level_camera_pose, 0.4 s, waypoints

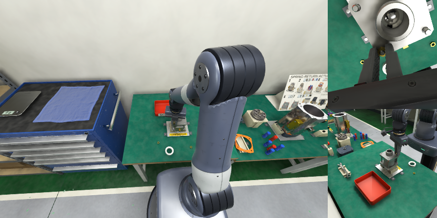R 64 611 409, 0 100 0, 99 0 -14, 13. Base. Head -3 50. Camera 753, 0 77 64, 100 0 0
R516653352500600500599500486013 B500500500 E500500

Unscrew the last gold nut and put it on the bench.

R516653352500600500572500569010
